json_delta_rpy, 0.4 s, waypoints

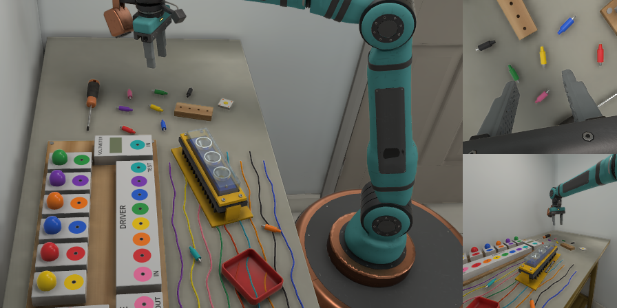R 707 -198 162, -12 6 -99, 48 88 0, 50. Camera 772 1084 971, -17 -74 -65, -99 13 10

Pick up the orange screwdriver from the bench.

{"arm": {"position": {"x": 76.6, "y": -31.4, "z": -3.6}, "rotation": {"roll": 3.8, "pitch": 6.9, "yaw": -27.7}}}
